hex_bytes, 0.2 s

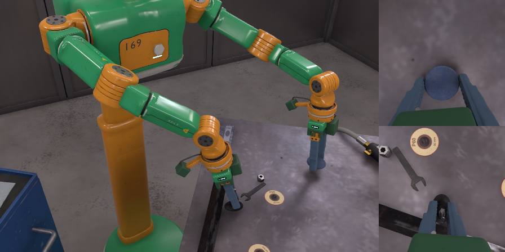R 110 690 607, 33 94 4, 3 3 -100, 13. L 347 697 752, 9 99 -14, -58 -6 -81, 48. Camera 1579, 0 61 79, 100 0 0

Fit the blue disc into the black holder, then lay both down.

8307EF6E78FD8D7808FFF7D386E6E966C7E07BE84B
